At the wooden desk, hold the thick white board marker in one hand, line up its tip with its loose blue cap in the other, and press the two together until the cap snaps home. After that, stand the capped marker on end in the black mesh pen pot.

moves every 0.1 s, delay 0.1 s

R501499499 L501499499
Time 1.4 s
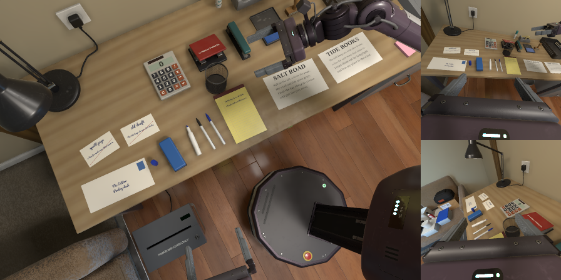C577 R527658344411541480488521597110e659643335 L501649227478557579593488535110e556622110

R499501497 L501503500
R495503493501500499460 L501508502498500500460
R488507485501500498460 L500517506496499500460
R481511477502501497460 L499526511495499501460
R475515470503501496463 L499535515493499501463
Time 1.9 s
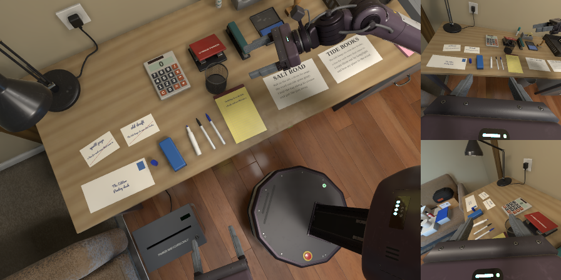C577 R523660340412544481489520597074e657643337 L500655229477560577593489536074e554626112

R471517464503501496500 L500541518491499500500
R469519462503501496500e466503515 L500544520490499500500
R469520462503501495500e460513508 L500545520490498501500
R469519462503501495500e455523499 L500541517491498501500
R469519461503500496500e454529490 L500536514492499501500
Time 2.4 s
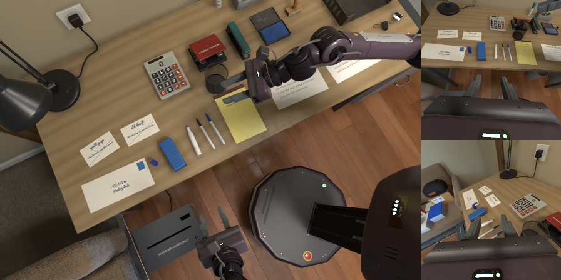C577 R506671321416552485492515598044e641644344 L499678240475572565592496539044e546643126

R469519460504500495500e453531484 L501528511494499500500
R468519459504500495500 L501518507496499500500
R468519459503500495500 L500508503
R468519460503501495500
R469518461503501496500 L501500499
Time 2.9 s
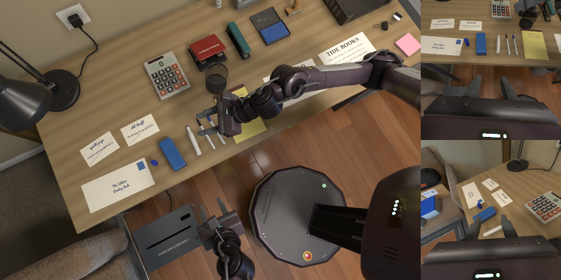C577 R490681302421560489494510599044e616659335 L499689244474577559591500541044e543650134

R469519461503500496500
R469521465503500495500e459507472
R470523470503501495500e462504473
R472527478503501496500e467500478
R474531487503501496500e470497481
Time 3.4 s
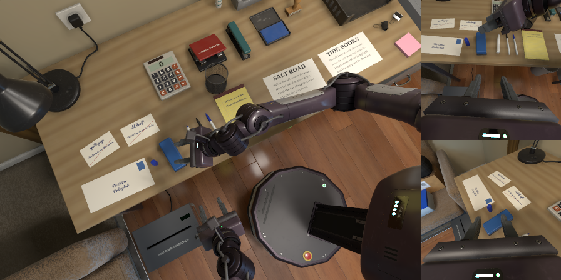C577 R471694281427568494495504600044e594663321 L499690244474577559591500541044e543649134

R477532494502501496500e474495483
R481530498502501497500e479495484
R486523500
R492515501501500499500
R497508502
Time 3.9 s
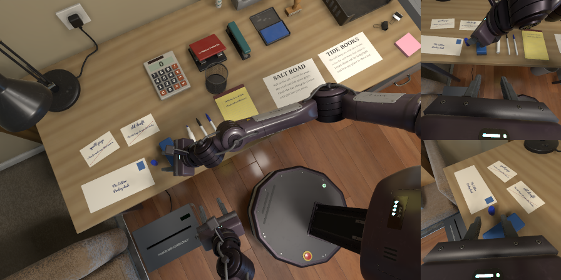C577 R460709278431573498497500600044e582661313 L499689244474577559591500541044e543649134

R499502501
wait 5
R502499500
L502498501
R502499501
hold
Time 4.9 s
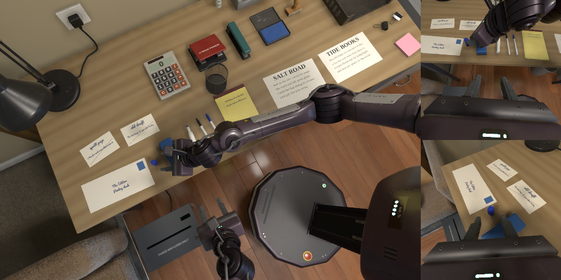C577 R459711278432573498497500600044e581661312 L499689244474577559591500541044e543649134

hold
R500499500
R498503500
R494507500
R488513500
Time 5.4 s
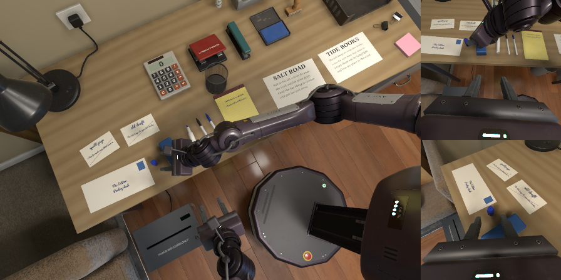C577 R459712278432573498497500600044e580661311 L499689244474577559591500541044e543649134

R484517500
R485517500
R487514500
R489511500
R492509500
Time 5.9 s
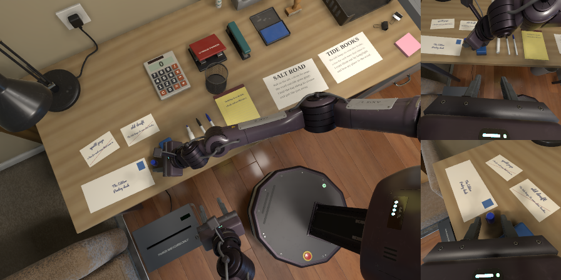C577 R450721278432573498497500600044e572657305 L499689244474577559591500541044e543649134

R495506500
R498503500
hold
R501499500
R501499501500500500460
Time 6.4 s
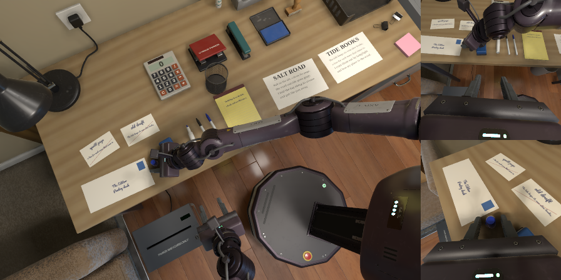C577 R447724278432573498497500600044e569655301 L499689244474577559591500541044e543649134

R501499501500500500460
R502499501500500500460
hold
R502499501500500500465
hold
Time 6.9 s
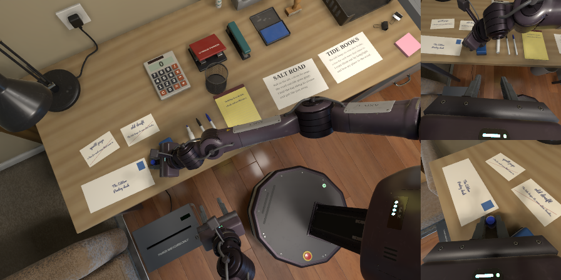C577 R447724278432573498496500600021e568655301 L499689244474577559591500541044e543649134

hold
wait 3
R503495500
R504490500
R507483502498501500500
R511478504497501499500 L501499501
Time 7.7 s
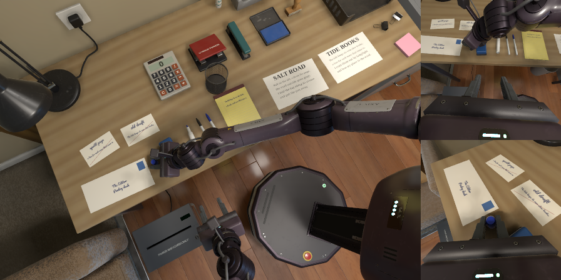C577 R448721278432573498497500600021e569656302 L499689244474577559591500541044e543649134

R515474508494502498500 L500500505
R519474512491503498500e517509514 L499501512
R522476516488504497500 L498502522
R524478519486505496500 L496503530
R525478521484506496500 L494503538
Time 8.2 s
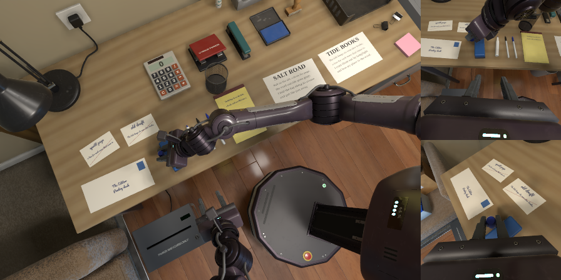C577 R458708284434575490503516599021e578660311 L498690251474577559591500541044e541652139

R526479522484506496500 L494504543
R526479521484506496500 L494506544
R526479521483506496500 L493507541
R526479520483506496500e507503501 L493511536
R525479520484506495500 L493517531
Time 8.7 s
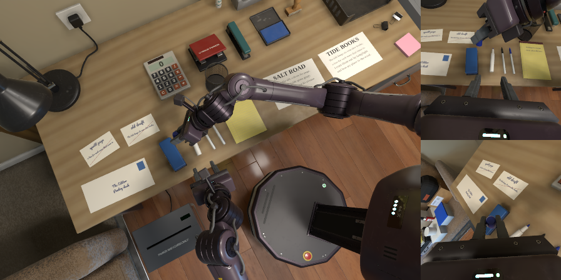C577 R471696296438574475516544589021e588664315 L493694274474577559591500540044e534656160

R525479519484506495500 L493524525
R525478519483505496500e505495513 L493528520e503506520
R525478519483505496500e508491522 L494527515
R525477520483506495500e512488528 L495524512
R525477520483506496500e515486529 L496516508
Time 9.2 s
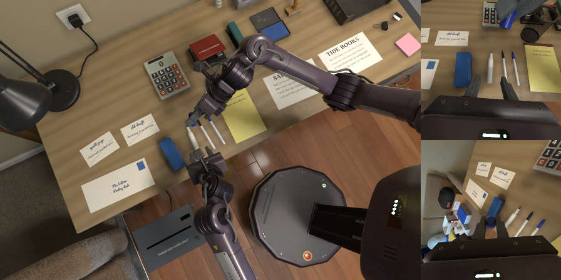C577 R484685307440569460530566569020e593663321 L490708286474577558591500540044e534658172

R525477519484505496500e517485527 L498510504500500501500
R522480517485505496500e517484525 L499504501
R518483514488504497500e516485522
R513487510491503498500e512489516
R509492505494502499500e507493510
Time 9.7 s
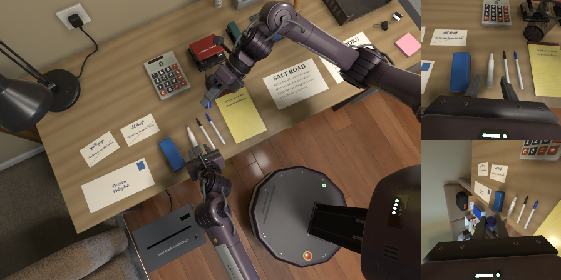C577 R496675317440561449540579547020e604656335 L488712289474577558591501540044e534659175

R505496501
hold
hold
R500499499
hold
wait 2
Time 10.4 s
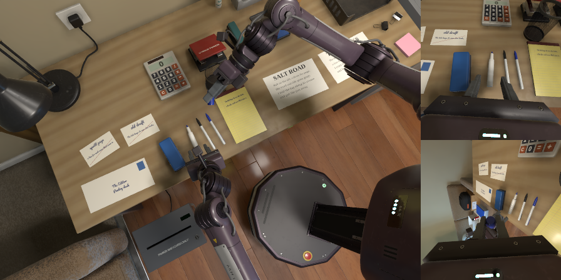C577 R497673319440560447541580543020e606654338 L488712288474577558591501540044e534659175

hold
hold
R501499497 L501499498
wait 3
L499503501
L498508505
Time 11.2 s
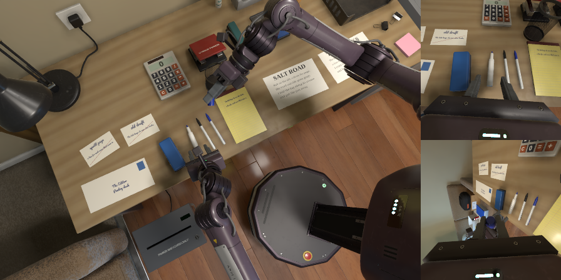C577 R497673318440560447541580543020e606654338 L488712288474577558591500540044e534659175

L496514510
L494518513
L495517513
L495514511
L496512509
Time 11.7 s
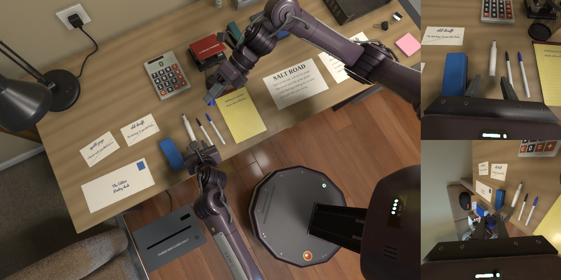C577 R497673318440560447541580543020e606654338 L486720294474577558592500540044e534659183

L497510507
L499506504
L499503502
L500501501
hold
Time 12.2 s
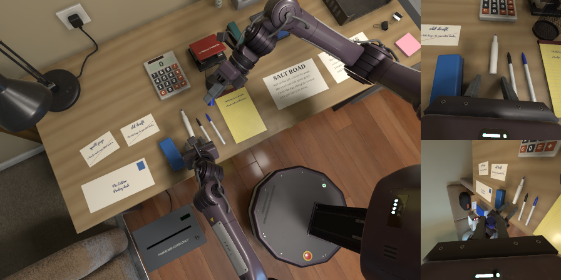C577 R497673318440560447541580543020e606654338 L484725298474577558592500540044e535658188

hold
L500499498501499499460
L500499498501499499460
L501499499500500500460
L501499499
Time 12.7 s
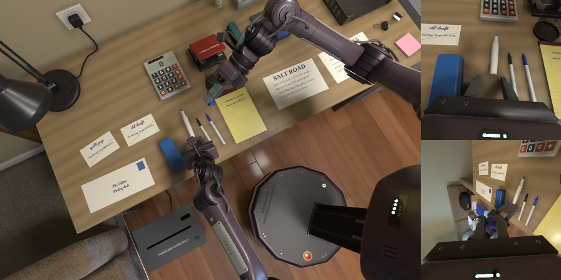C577 R497673318440560447541580543020e606654338 L484725298474577559591499541039e535658189

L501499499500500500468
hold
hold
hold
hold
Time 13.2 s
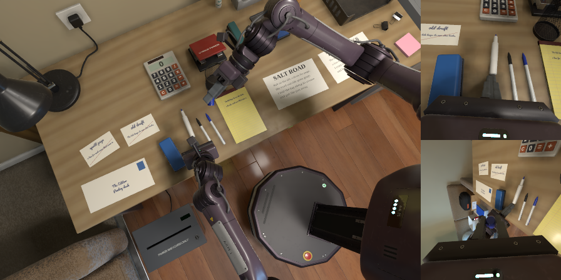C577 R497673318440560447541580543020e606654338 L484725298474577559591499541000e535658189

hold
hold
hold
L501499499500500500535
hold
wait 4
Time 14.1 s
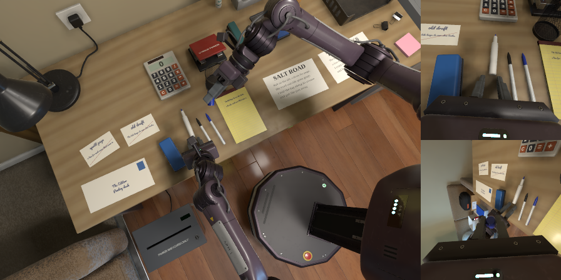C577 R497673318440560447541580543020e606654338 L484725298474577558591499541033e535658189

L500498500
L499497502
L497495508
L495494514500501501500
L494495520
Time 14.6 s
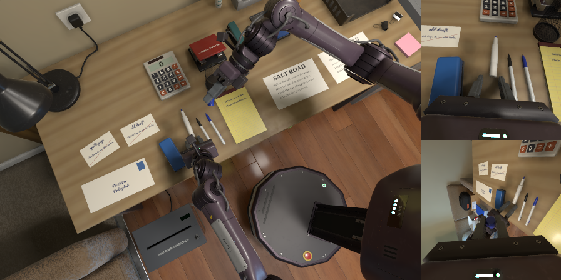C577 R497673318440560447541580543020e606654338 L483724300474577558591499541035e534657191

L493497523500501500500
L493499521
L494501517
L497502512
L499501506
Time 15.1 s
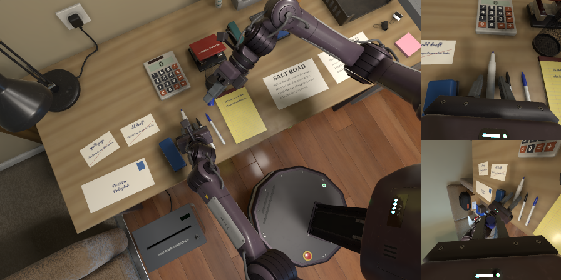C577 R497673318440560447541580543020e606654338 L479724312475577559592500540035e534649207

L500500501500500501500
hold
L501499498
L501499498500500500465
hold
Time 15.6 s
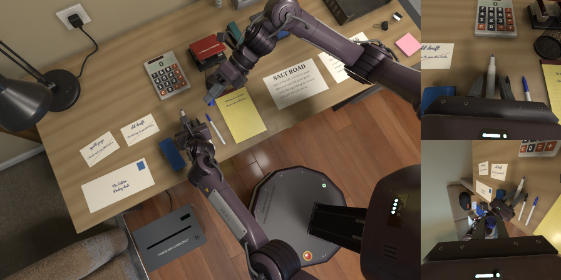C577 R497673318440560447541580543020e606654338 L478725314474577559592500540035e535647212

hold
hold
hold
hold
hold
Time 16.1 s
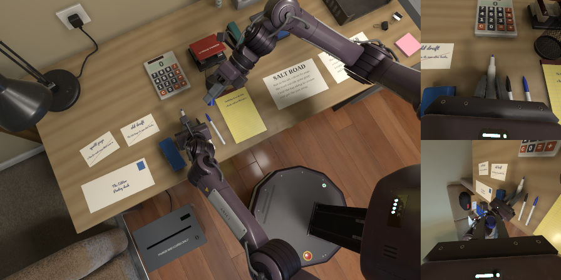C577 R497673318440560447541580543020e606654338 L478725314474577559592500539017e535647212

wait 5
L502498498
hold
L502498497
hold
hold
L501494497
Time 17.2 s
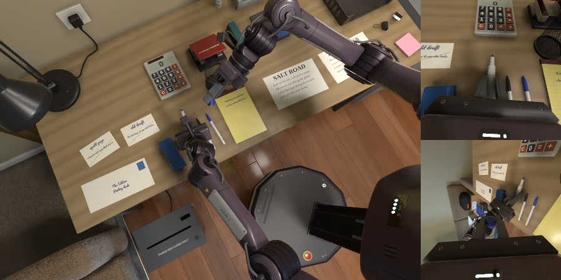C577 R497673318440560447541580543020e606654338 L478725314474577559592500539017e535647211

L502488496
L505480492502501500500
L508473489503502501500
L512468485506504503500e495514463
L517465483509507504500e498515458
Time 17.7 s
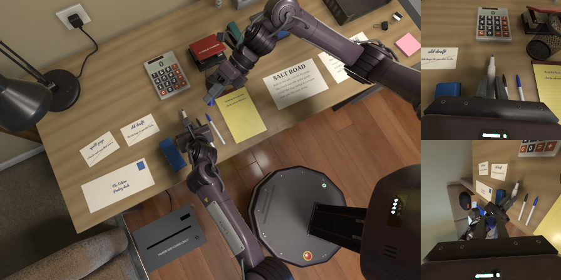C577 R497673318440560447541580543020e606654338 L480715311475575561593501538017e532651202

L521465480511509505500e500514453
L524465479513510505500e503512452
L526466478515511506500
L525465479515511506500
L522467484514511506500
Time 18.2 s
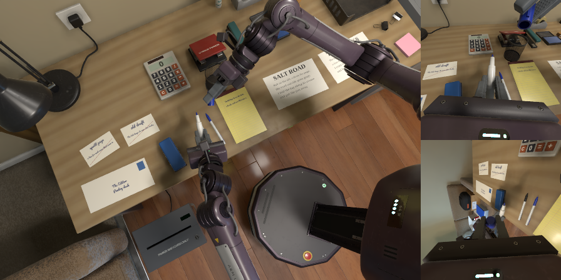C577 R497673318440560447541580543020e606654338 L493697300480556580598504522017e534658175

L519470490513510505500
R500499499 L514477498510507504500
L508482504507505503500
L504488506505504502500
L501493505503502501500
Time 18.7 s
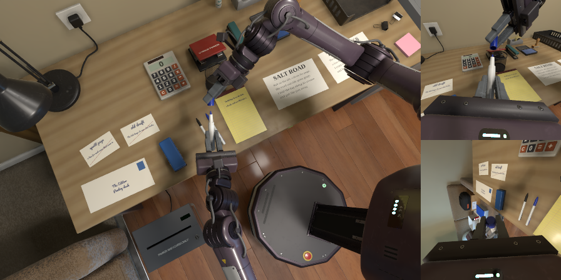C577 R497673318440560447541580543020e606654338 L500684298488539591599509509017e536659163

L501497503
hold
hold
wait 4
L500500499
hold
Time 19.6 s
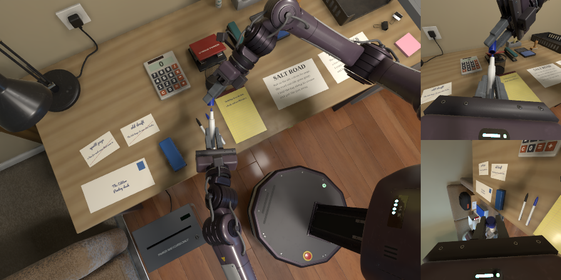C577 R497673318440560447541580543020e606654338 L500683299489537592599509508017e535659164

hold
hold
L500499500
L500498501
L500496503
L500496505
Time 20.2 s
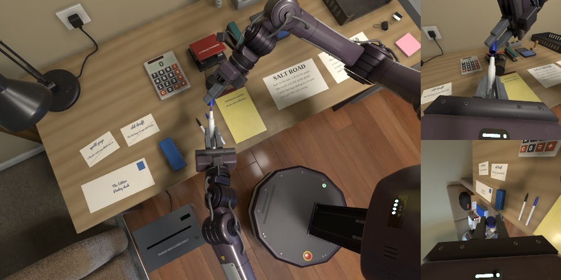C577 R497673318440560447541580543020e606654338 L500683300489537592599509508017e535658165

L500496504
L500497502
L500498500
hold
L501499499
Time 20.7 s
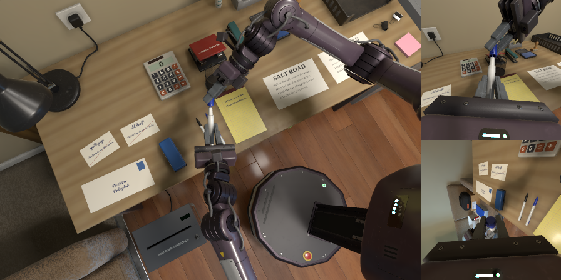C577 R497673318440560447541580543020e606654338 L499681302489537592599509508017e534658167

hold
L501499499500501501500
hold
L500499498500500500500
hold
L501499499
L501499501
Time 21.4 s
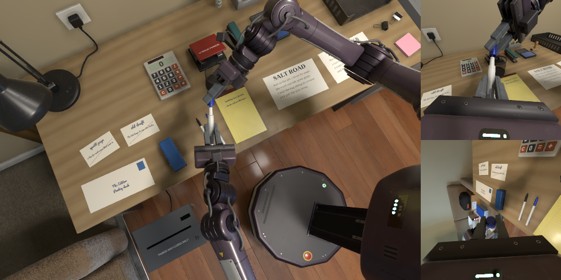C577 R497673318440560447541580543020e606654338 L499681302489538592599510507017e534658167

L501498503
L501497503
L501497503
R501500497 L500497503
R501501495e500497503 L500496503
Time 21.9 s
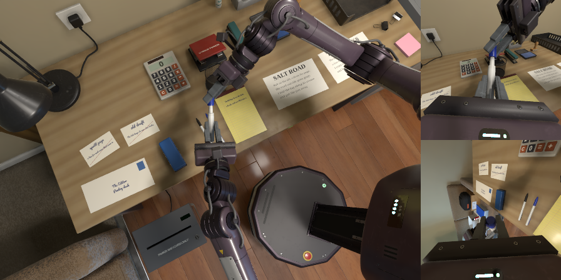C577 R497673318440560447541580543020e606654338 L499681304489538592599510508017e534658169

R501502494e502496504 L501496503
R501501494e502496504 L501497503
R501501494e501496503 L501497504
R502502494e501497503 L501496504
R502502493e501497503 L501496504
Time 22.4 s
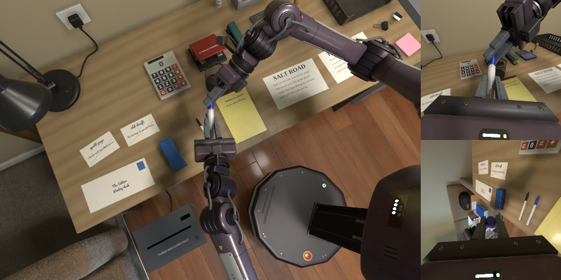C577 R497674316440560447542580543020e608653339 L499679306489538592599510507017e533657171

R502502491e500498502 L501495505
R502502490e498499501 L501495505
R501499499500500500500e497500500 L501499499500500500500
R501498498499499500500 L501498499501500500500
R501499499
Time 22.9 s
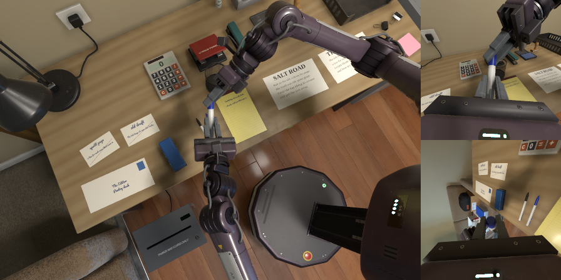C577 R497674316439560448541580543020e610652341 L499679306490538592599510507017e533657171

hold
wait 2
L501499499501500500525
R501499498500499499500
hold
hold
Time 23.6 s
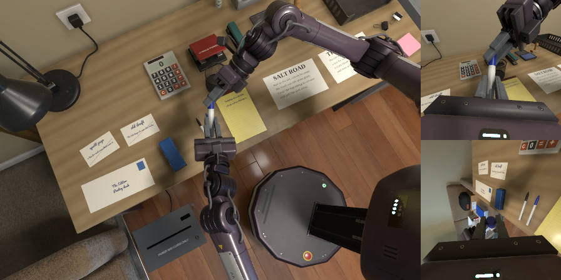C577 R497674316439560448542580543020e609651341 L499679306490538592599510507017e533657171

hold
hold
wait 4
L500499498
L501498495
L502495490
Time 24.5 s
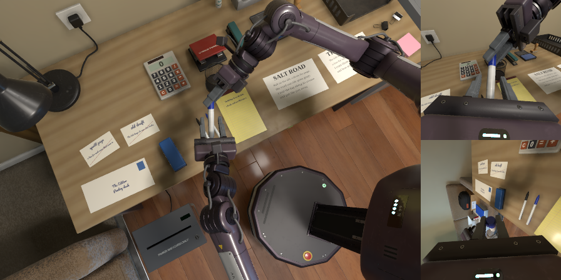C577 R497674316440560447542580543020e609651341 L499679306490537592599509507042e533657171

R501499500501500500500 L503492482
R502498503504501500500e501493505 L502490475
R502498508508501500500e503487510 L502490470
R503499513511501500500e502486510 L502491467
R504500517514502499500 L501493465
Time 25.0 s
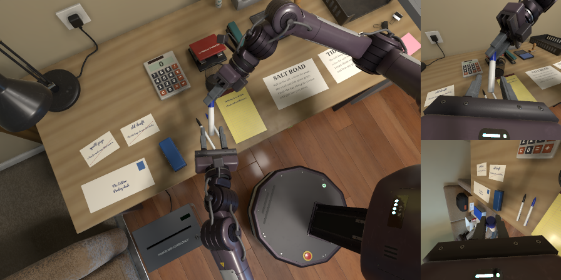C577 R497674318440563452542577548020e610648343 L500675296489537592599510508042e534656161

R504499519517502499500 L499495463
R503498520518502499500 L498497464
R503498521517502499500 L498497466
R504498521517502499500 L499497473
R505499522518502499500 L500498482
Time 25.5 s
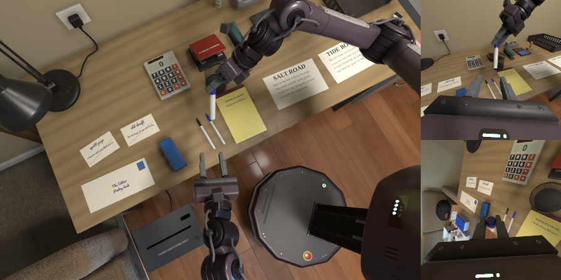C577 R498674329439575475545559567020e611642347 L500673277489537592599510507042e538652144

R504498522518503499500 L501499491
R504498522518503499500
R504497521517502499500
R504497521517502499500
R504496521518502499500
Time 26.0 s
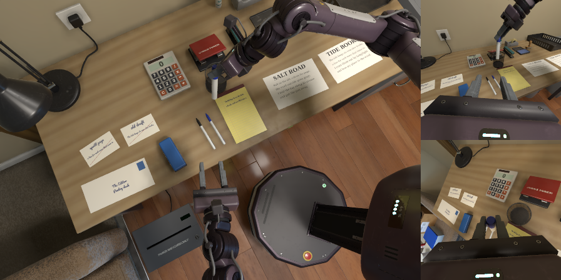C577 R500674341440580503549533581020e613638350 L499673272490537592599509507042e539650140

R504496521518502499500
R503496519516502499500
R503497516514502499500
R503498511510501500500
R502498507507501500500
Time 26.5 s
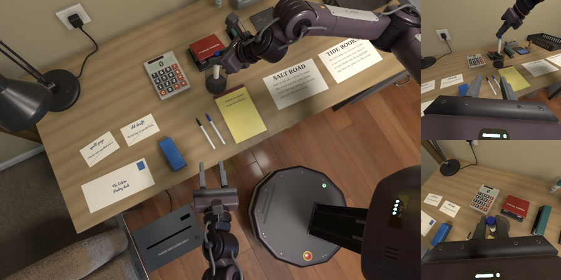C577 R502672353442576530552506585020e613635351 L499673272490537592599509507042e539650140

R502499504
hold
hold
hold
R501503499
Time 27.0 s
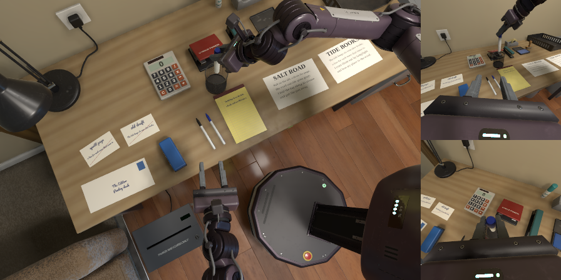C577 R502672355443574535553501585020e614635352 L499673272490537592599509507042e539650140

R501509499
R501518499
R501525500501500501500
R502530500
R502530499
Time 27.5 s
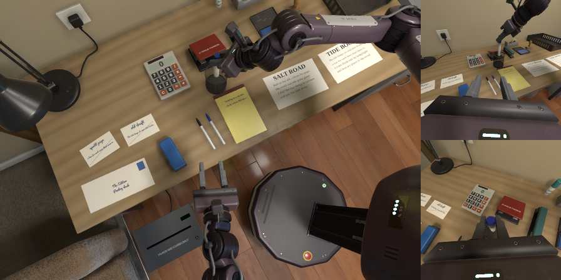C577 R502682355443574536553501585020e616636351 L499673272490537592599509507042e539650140

R501530499
R501529499
R501523499500499501500
R501518499
R501511499
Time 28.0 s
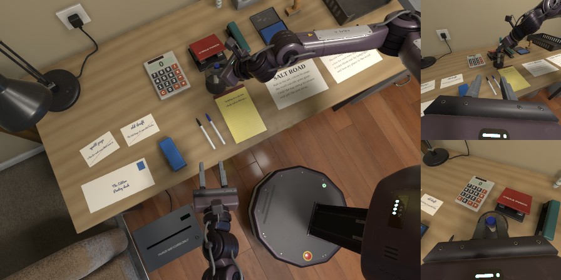C577 R502697356442573535553501585020e619638350 L499673272490537592599509507042e539650140

R501508498
R501504499
R501502499
hold
hold
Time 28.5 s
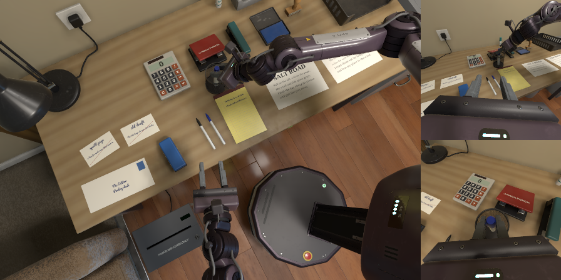C577 R502701355442573535553501585020e619639350 L499673272490537592599509507042e539650140

hold
R501499499500500500523
hold
hold
hold
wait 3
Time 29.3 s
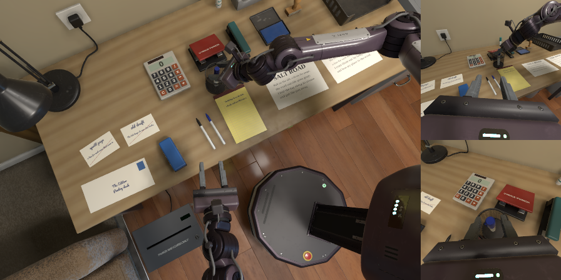C577 R502701355442573535553501585043e619639350 L499673272490537592599509507042e539650140

hold
R501497499
R503494498
R506488496
R509483494
R512477492
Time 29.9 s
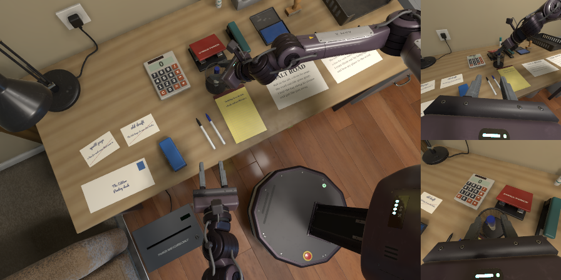C577 R504697354442573535552501585043e620638350 L499673272490537592599509507042e539650140

R514473491
R514469491
R515466491
R514464491e501494503
R513465492
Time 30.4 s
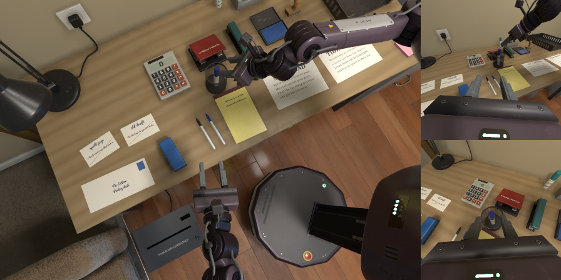C577 R511681350441573535552501585043e625632353 L499673272490537592599509507042e539650140

R511472493
R508480495
R505488497
hold
hold
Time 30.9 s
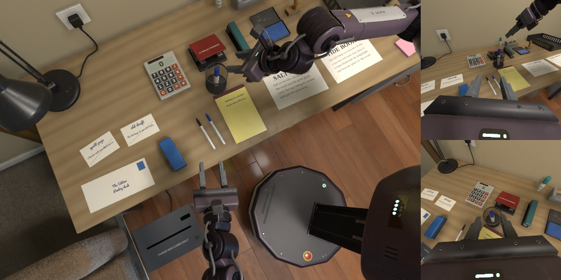C577 R515670348442573535552501585043e625629354 L499673272490537592599509507042e539650140

hold
hold
hold
hold
hold
